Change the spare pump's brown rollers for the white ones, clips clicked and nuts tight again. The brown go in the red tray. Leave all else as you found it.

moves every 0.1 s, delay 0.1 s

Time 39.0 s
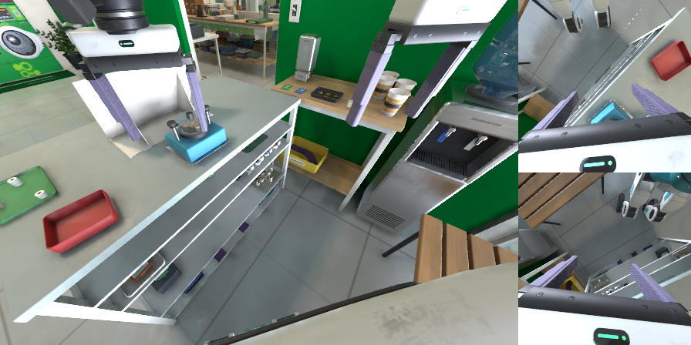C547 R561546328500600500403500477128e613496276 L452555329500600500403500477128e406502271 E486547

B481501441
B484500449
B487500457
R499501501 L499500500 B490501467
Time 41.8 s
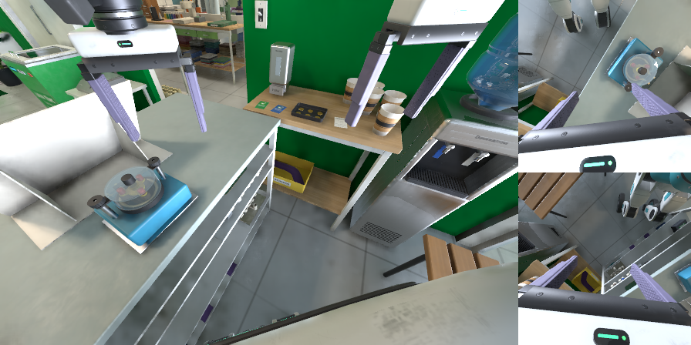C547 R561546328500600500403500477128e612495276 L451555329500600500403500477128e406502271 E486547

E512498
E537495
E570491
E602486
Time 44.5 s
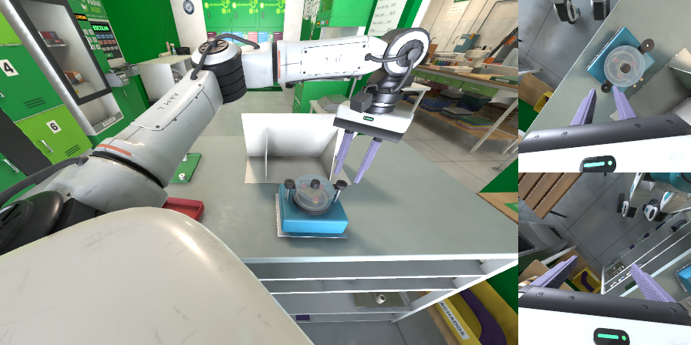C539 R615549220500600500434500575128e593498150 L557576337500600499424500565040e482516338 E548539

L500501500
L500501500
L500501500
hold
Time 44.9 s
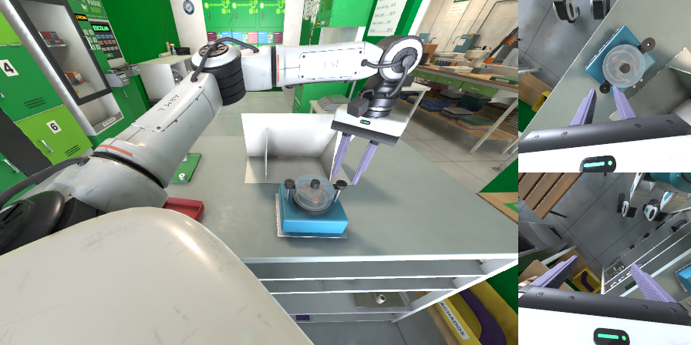C539 R615549220500600500434500575128e593498150 L557576337500600500424500565040e482516338 E548539

hold
hold
hold
L500500499
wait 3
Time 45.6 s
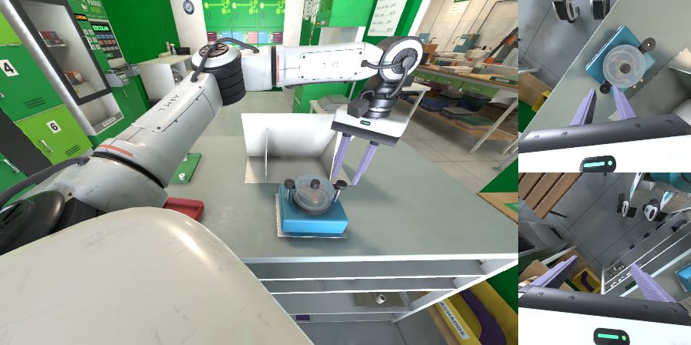C539 R615549220500600500434500575128e593498150 L557576337500600500424500565040e482516338 E548539

L499506500
L499512499
L499514499
L499512500501500500477
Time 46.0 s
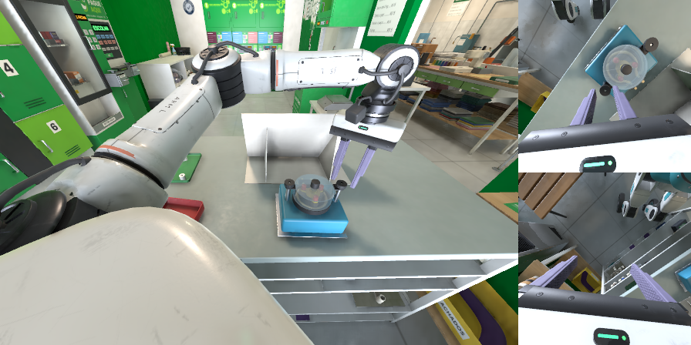C539 R615549220500600500434500575128e593498150 L556580336500600500424500565040e482517339 E548539

L500507500
L500503500
hold
hold
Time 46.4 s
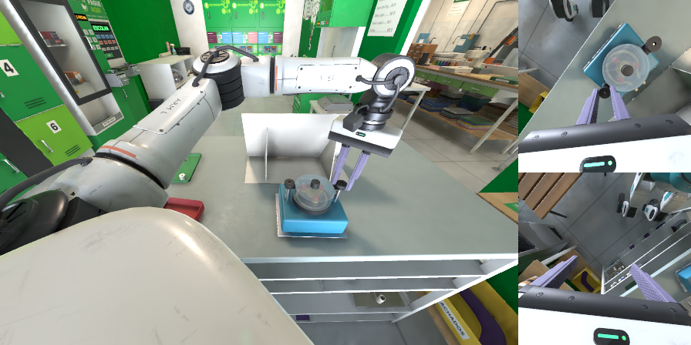C539 R615549220500600500434500575128e594498150 L556582337500600501424499565027e482518339 E548539

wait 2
L500502500499493500500e499497499
L501503500499485500500
L501503500500475500500
L501503500500467499500
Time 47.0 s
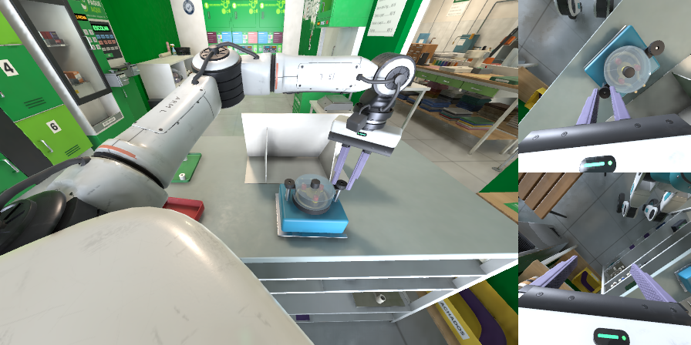C539 R615549220500600500434500575128e594498150 L556582337500600500415499553027e482517339 E548539

L500503500500458499500
L500503501499452500500
L500503501499449500500e500494498
L500503501500448500500
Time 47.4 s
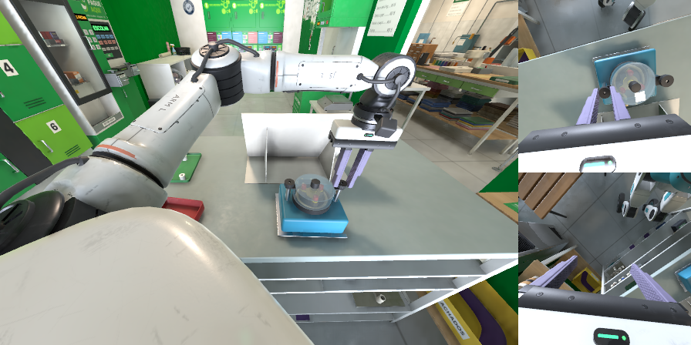C539 R615549220500600500434500575128e593498150 L556582337500600500400500490027e482515338 E548539

L500503501500448500500
L500503500500448500500
L499503500500448500500
L499503500500448500500e499491497
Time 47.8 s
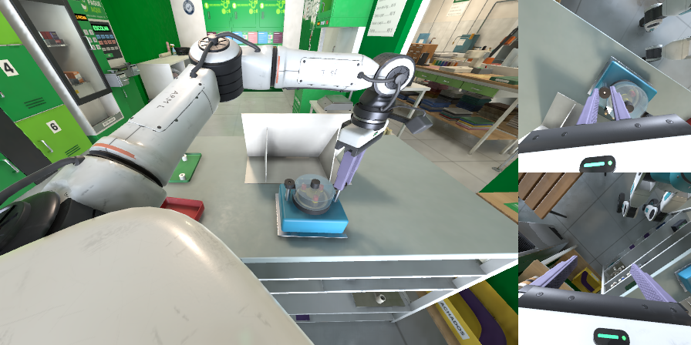C539 R615549220500600500434500575128e593498150 L557582337500600500437500423027e481513338 E548539

L499503500500448500500
L499503500500448500500
L499503500500449501500
L499503500500449501500
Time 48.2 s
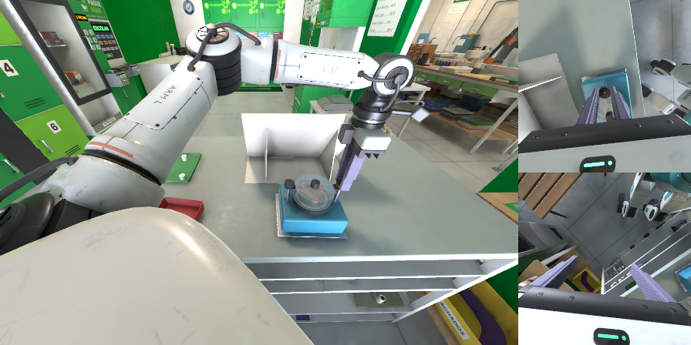C539 R615549220500600500434500575128e594498150 L557582337501600500510500400027e482509336 E548539

L499503499500448501500
L499503499500448500500e501490495
L499503499500448500500
L499503499500448501500
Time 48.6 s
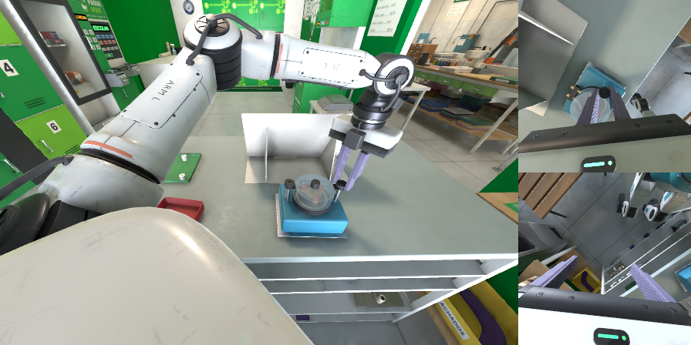C539 R615549220500600500434500575128e594498150 L557582337501600501577500436027e482505334 E548539

L499503499499448501500
L499503498499448500500
L500503498500449500500e501496497
L500503498499449500500
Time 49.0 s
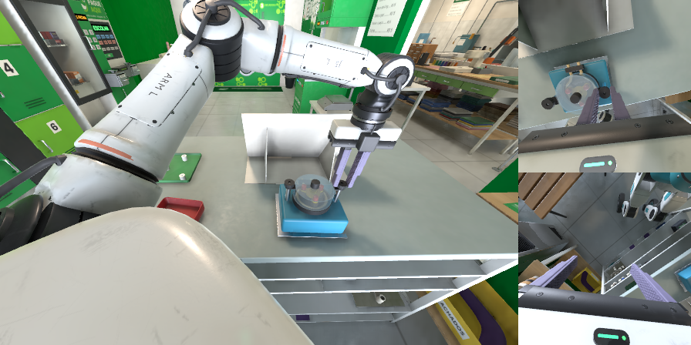C539 R615549220500600500434500575128e594498150 L556582337500600501600500509027e482503332 E548539

L500503498499448500500e501501500
L500503499499448500500
L500503499499448500500
L501503499500452500510
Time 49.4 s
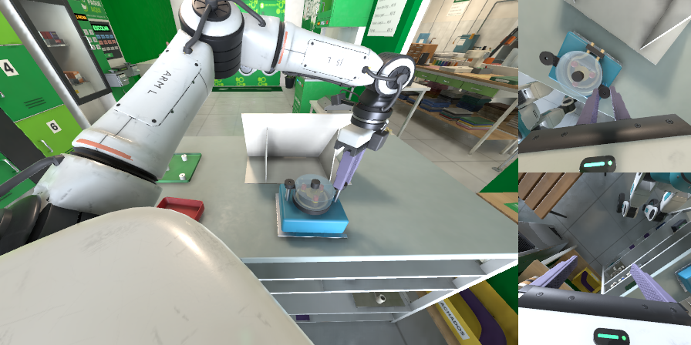C539 R615549220500600500434500575128e594498150 L556582337500600500564500576027e483501331 E548539

L501503499500473500500
L501503499499498500500
L501503499500525500500
L500500501500545500500
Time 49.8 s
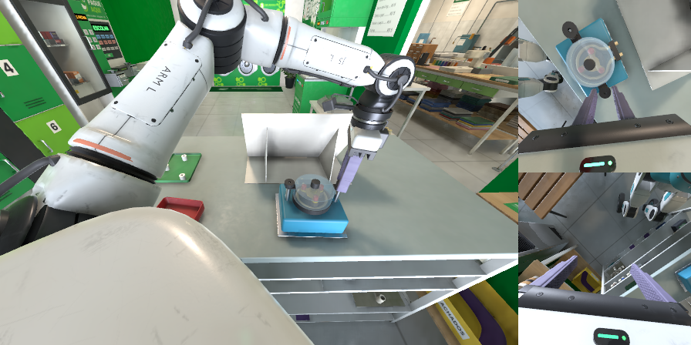C539 R615549220500600500434500575128e593498150 L556583337500600500543500590037e483501331 E548539

L499499500500552500500
L500499500500553500500
L500500500500554500500
L501500500500554500500
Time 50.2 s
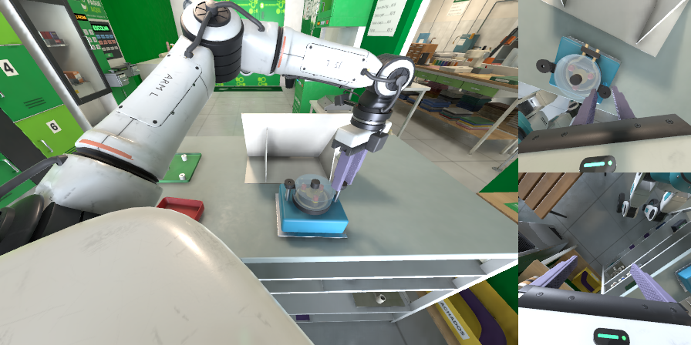C539 R615549220500600500434500575128e593498150 L556582337500600500595500533037e482506334 E548539

L500500500500554500500
L500501500500554500500
L500501500500554500500
L500500500500554500500
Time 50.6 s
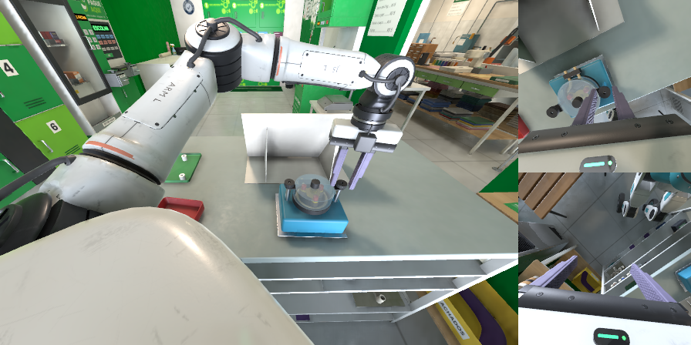C539 R615549220500600500434500575128e593498150 L556583337500600500588500452037e482510336 E548539

L500499500500554500500e499506503
L500500500500554500500
L500500500500554500500
L500501500500554500500e499505502
